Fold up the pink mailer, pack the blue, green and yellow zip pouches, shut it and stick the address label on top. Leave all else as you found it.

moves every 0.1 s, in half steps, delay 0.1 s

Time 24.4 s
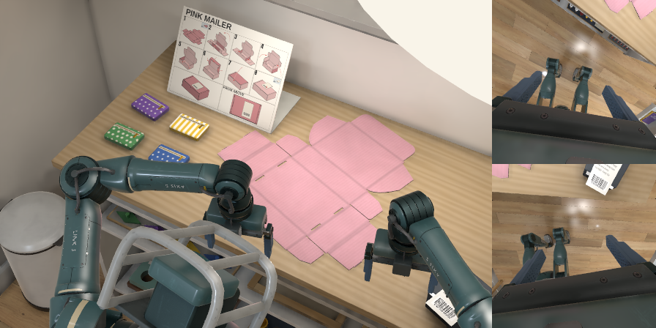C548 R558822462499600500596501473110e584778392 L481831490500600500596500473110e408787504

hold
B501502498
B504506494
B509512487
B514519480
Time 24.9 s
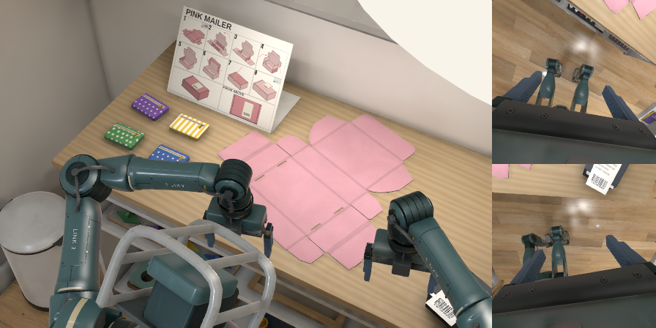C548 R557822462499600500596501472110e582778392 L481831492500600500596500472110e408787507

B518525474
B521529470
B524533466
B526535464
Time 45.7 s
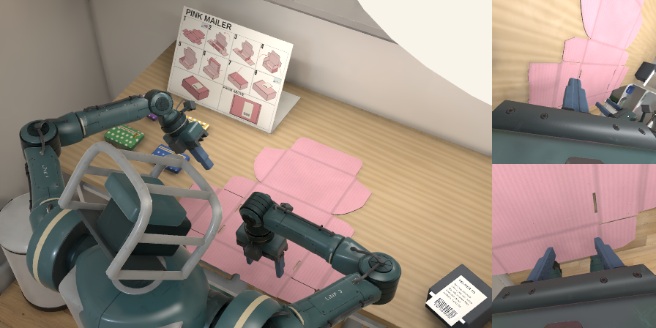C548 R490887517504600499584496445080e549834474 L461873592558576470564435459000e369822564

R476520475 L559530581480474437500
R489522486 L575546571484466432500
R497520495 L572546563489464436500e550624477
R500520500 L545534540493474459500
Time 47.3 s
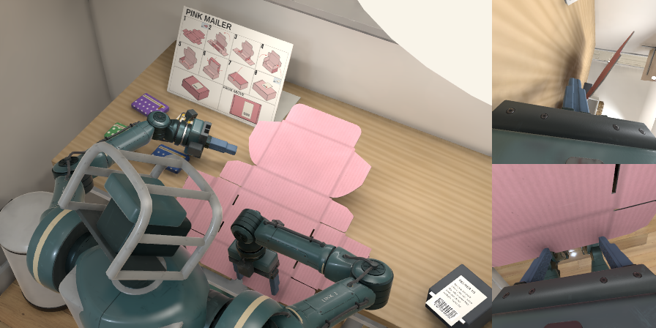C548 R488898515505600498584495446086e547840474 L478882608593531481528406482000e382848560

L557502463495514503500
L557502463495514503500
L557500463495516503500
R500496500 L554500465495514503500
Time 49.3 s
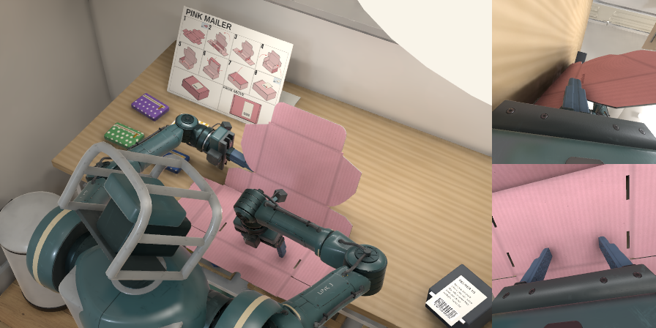C548 R493892539516595527585502447085e544835479 L487878585577515437513401492000e404851558

R499514498528500477500 L488500448505532518500
R499514498525500479500 L493504457515518533500
R499514498523500480500 L493506464521506539500
R499512498525500479500 L491508461522494531500
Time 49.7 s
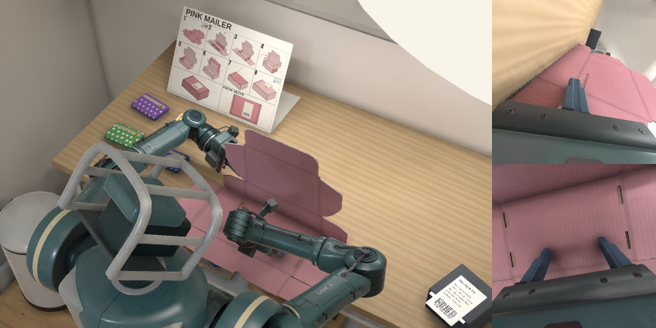C548 R493892539526586544585502447085e544836479 L486878577565534432529406482000e400848560

R502512499528500477500e484510513 L485508462520484520500
R502512499528502477500e483512514 L482514464518482512500
R502512499526502478500e481514515 L484518468515482509500
R502512499518500484500 L487520473514484507500
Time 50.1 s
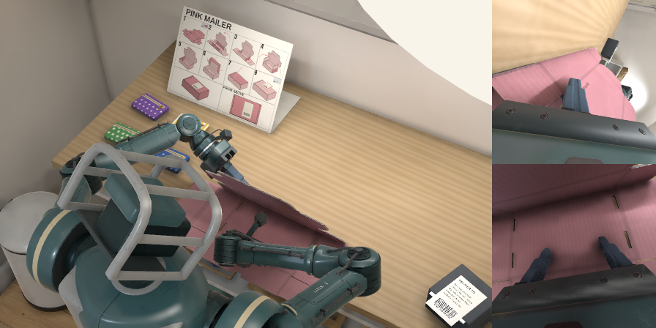C548 R493891539538569562585502447086e542838481 L483879570568550446542413473000e382848560

R502512499510500489500 L489520479512488507500e457490497
L492518484508494505500
L494516487502498503500
L496514491499500503500
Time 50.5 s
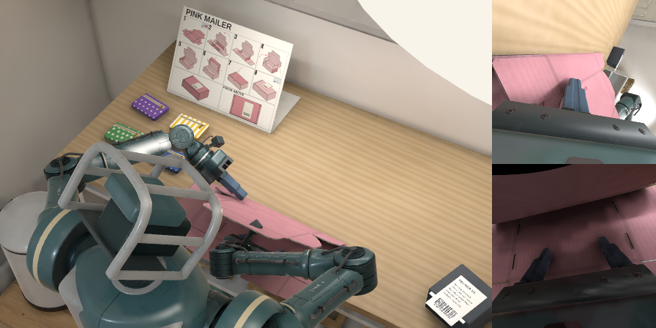C548 R493891539541563566585501447086e541839482 L482882568570555455546416470000e376847560

L500508496497502502500
R502514496486500504500 L507494507490510499500
R502516496476500511500 L514482522482518495500
R505518497463502517500 L520480535479524490500
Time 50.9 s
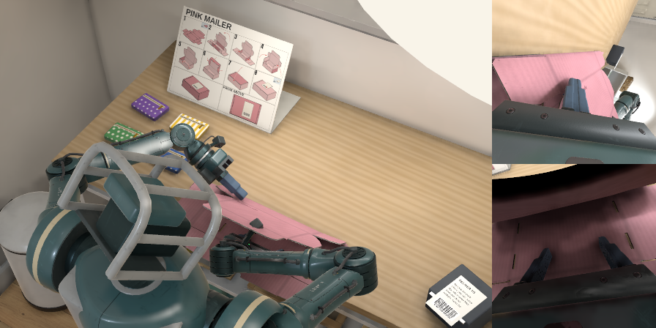C548 R493891539537571561585501447086e541839481 L483879570567549445542413474000e381847560

R504518495456502521500 L520484542477524486500
R504520495458500520500e511484495 L515492538477518479500
R504520495464500518500 L510496534477508472500
R503518493468500513500 L505500533478502466500
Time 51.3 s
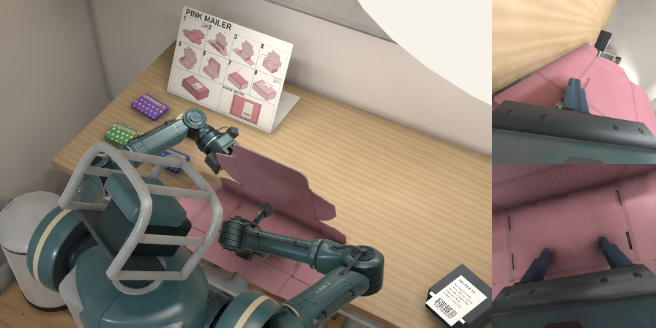C548 R493892540526586544585502447086e544835479 L486878577566531432527405483000e399849560

R503520493465500516500 L505502544485488469500
R503522493458500520500 L505500563495464477500
R502520492462500518500 L480500587503444491500
R502520492475500509500 L433502603512436500500e359518499
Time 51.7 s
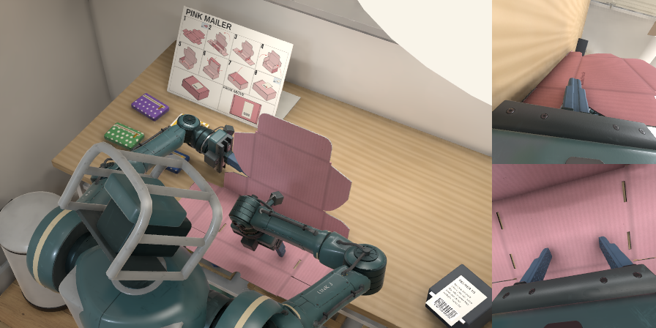C548 R493892540512597523585502447086e544835480 L486877589583515446513401492000e398853558

R502518492 L422500586511448502500
L451500546
hold
hold
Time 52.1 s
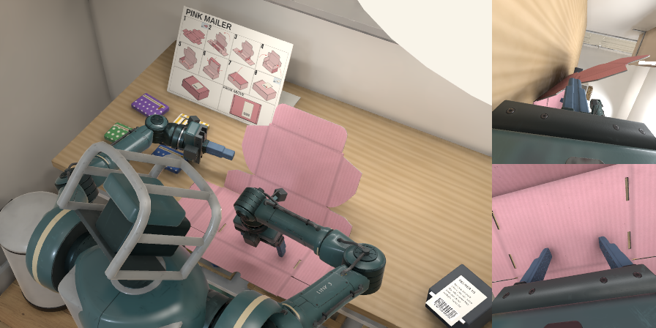C548 R493892540511597520585502447086e544835480 L475877600593518467516402490000e383854558

L500502500501498502500
hold
L500502500500500500500
R506508494493498497500 L489500486505502508500
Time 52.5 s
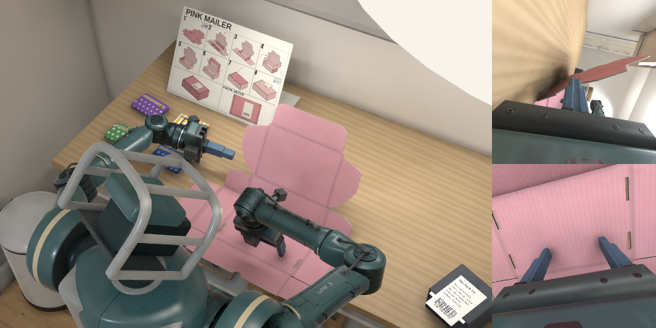C548 R493892540511597520585502447086e544835480 L475877600593519468516402490000e382854557

R510492501490494499500 L466500458515504523500
R517478508488490500503 L443498434524506537500
R526476526484482505500 L432496420529508545500
R537490538477474508503 L426496415533510550500e396420487
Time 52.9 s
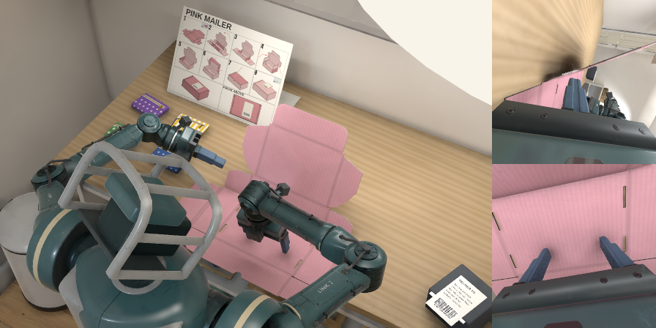C548 R496889542508599514588499453089e544833480 L465877589584544469537411474000e363847556

R540506543476472511500 L424498409534510552500
R534516538478474510500 L427498406533508550500
R520528520487484506500 L455504401528506544500
R507534507 L484514394522504541500
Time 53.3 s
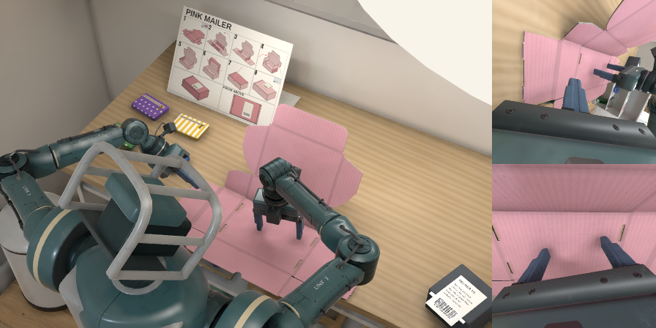C548 R503892550500600500595500469091e540833484 L451877567559578481564440453000e348833552

R502526499 L506520389520500537500
L514520389517498534500
R502520499498500497500 L516522392516498532500
L516520392516498532500
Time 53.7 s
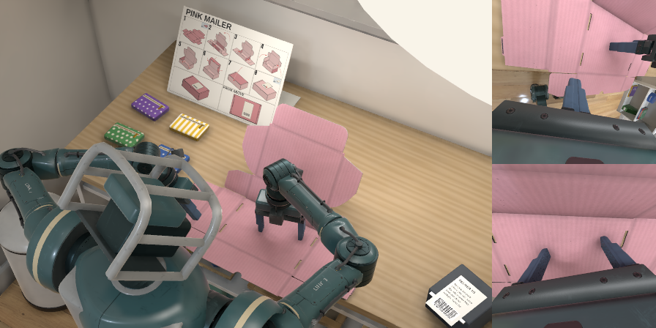C548 R503892550498600501595502469091e540834484 L453881546541591491575461447000e356834557

L516520392517498534500
L516526399520496530500e635526536
L520554428525496517500
L524582460532494501500
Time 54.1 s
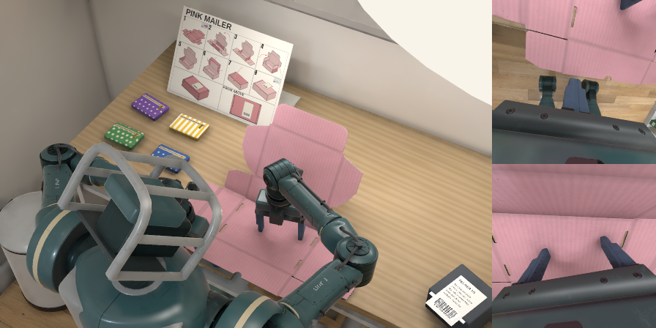C548 R503892550498600501595502470091e540834484 L457889525523597510582486445000e381840563

L528598491532496491500
L532588513530498488500
L526534521520498490500
L516476521e512482507
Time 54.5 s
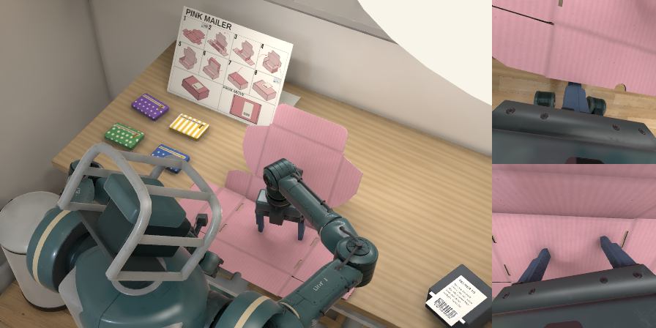C548 R503892550498600501595502470091e540834484 L463901527529592527583490444000e389851560

L511444521502500499500e508464516
L515440523e507466515
L522442531e506466513
L528448539499500498500
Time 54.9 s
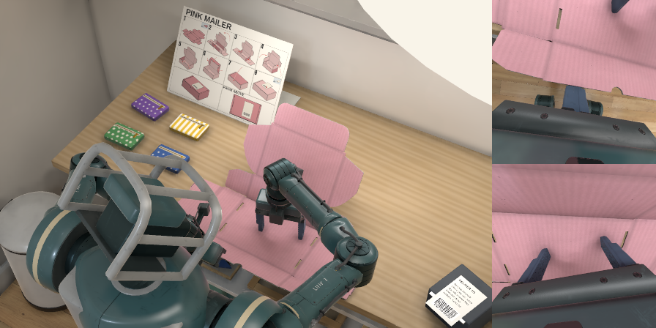C548 R503892550498600501595502469091e540834484 L464891530529592527582490444000e390844562

L529452545499502491500
L530458550496502483500
L534474552494504476500
L542490554494504473500
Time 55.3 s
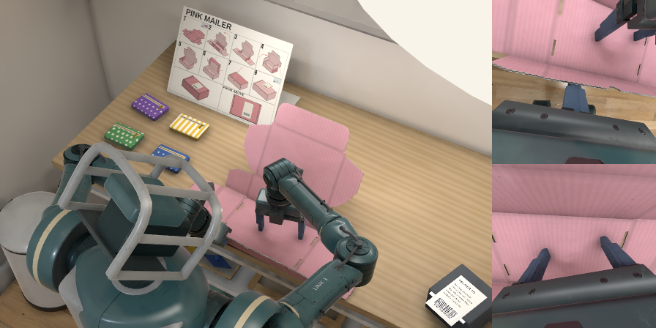C548 R503892550498600501595502469091e540834484 L470884538538589524580481443000e385840564

L542512554498504475500
L537522550499502479500
L525520534
L512508518501500494500
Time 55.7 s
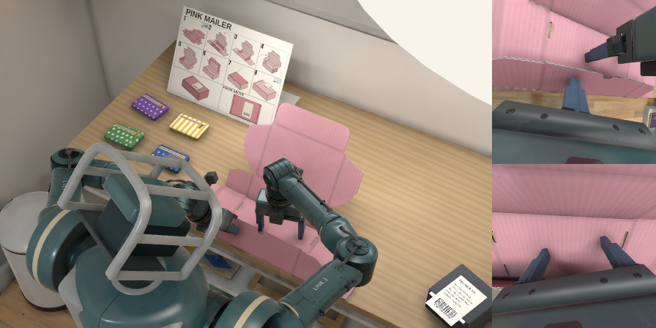C548 R503892550499600501595502469091e540834484 L477887546550584521576469442000e379842562

hold
hold
hold
L505500508
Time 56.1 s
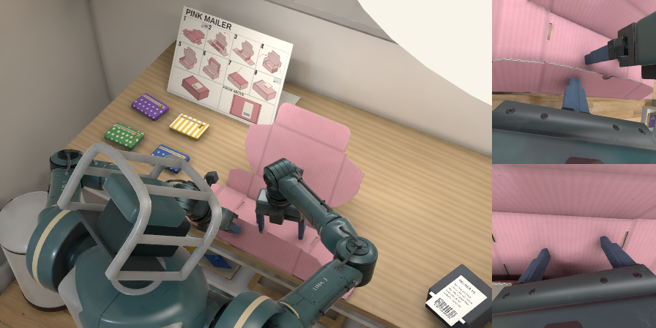C548 R503892550499600502595502469091e540834484 L477887546550584521575469442000e379842562

hold
L503500508
L472490504502500506500e483478504
L430476498502500518500
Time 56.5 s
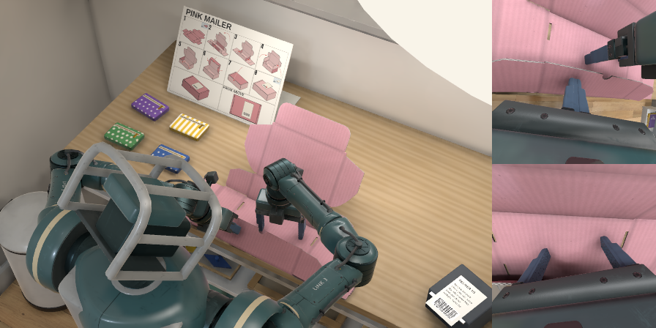C548 R503892550498600501595502469091e540834484 L475886546550584522576470442000e378841562

L396484494504496528500
R501518494498500497500 L386500490503496531500
R503514498515500505500 L392516499486502519500
R507506500538500514500e553512439 L406518509462508501500
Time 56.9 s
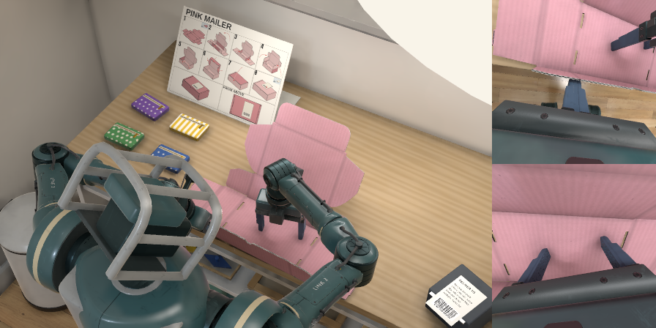C548 R503892550497600505595504469091e542834482 L454885545534592521580483442000e365835560

R509498503553500523500 L443506537462506493500
R510494505556500528500 L486492566477502498500
R509498503540500522500 L527488575486502504500
L552490566485502510500
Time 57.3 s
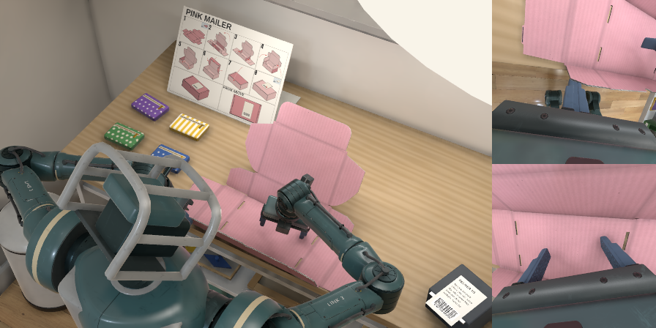C548 R504888551484591538593527474091e553838466 L448885555536593501578471445000e354831556

R501512502505500504500 L572492537483504514500
L583492506481504515500
L584502479482504512500e606504531
L577516464485502510500
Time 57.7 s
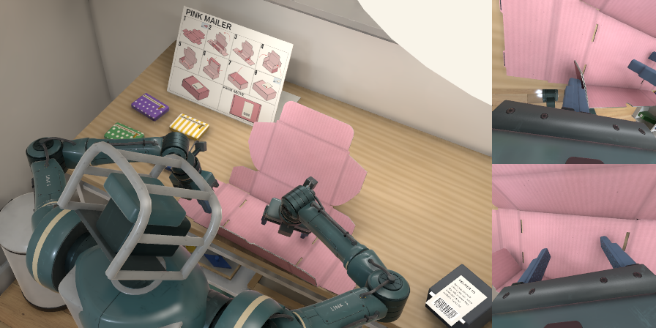C548 R505888551484590540592528474091e553838465 L464883558527596488579471446000e374832564

L557524444490502507500
L535526425
L516518440
L504508476
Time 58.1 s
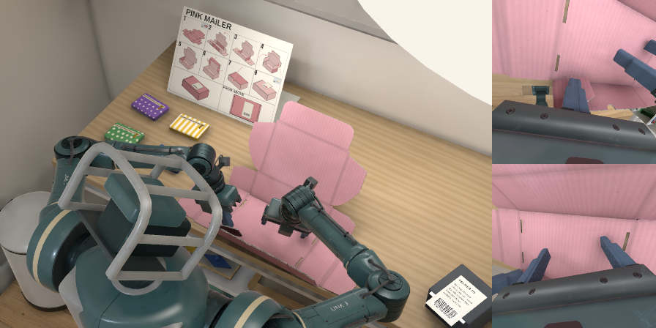C548 R505888551484590540592528474091e553838465 L472887546524596484579471447000e385835565

L494484530
L482462571
L472430578503498498500
L465412556505498497500
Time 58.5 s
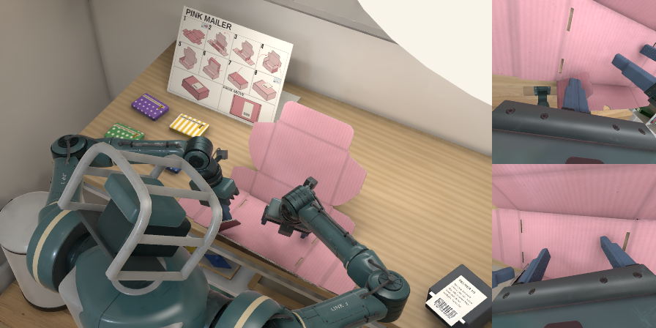C548 R505888551484590540592528474091e554838465 L469880556525596484580471447000e380832565

L469436558497500488500
L476480577487500480500
L481512596478500474500
L482516597480500473500
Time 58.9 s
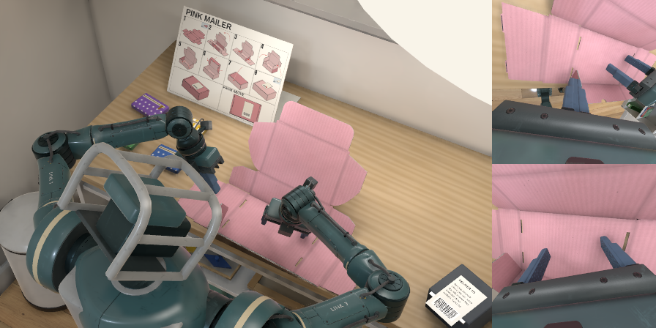C548 R505888551484590540592528474091e553838465 L464872570537590478575457450000e372831563

L487512568485500481500
L495506529
hold
hold
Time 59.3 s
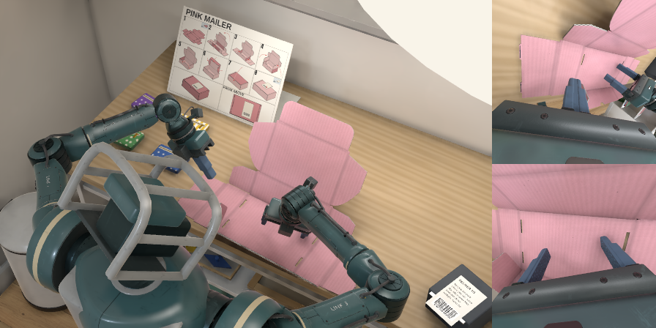C548 R505888551484590540592528474091e554838465 L462874579544585472571448453000e370833562

hold
hold
L503502501
L503504501
hold
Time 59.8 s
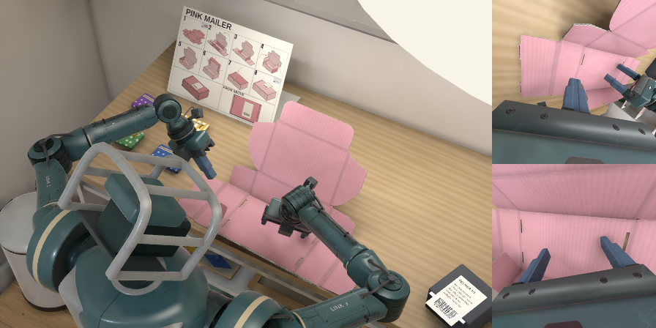C548 R505888551484590540592528474091e554838465 L462874579544585472571448453000e370833563

hold
L501502502
hold
L499504517497500495500e501494502
L495512551489502486500e507506500
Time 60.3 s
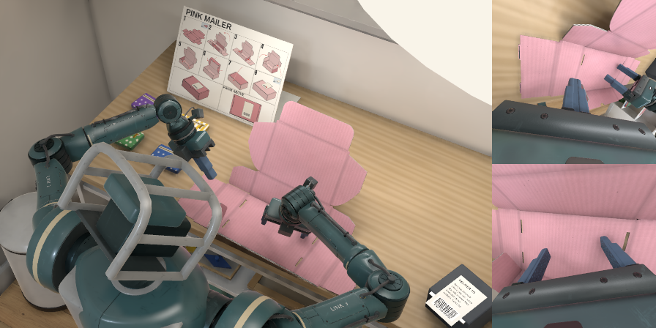C548 R505888551484590540592528474091e554838465 L462874580545585471570447453000e370833563

L499524579483502478500
L516544583482500476500
L533554574486500478500
L543558558489500483500
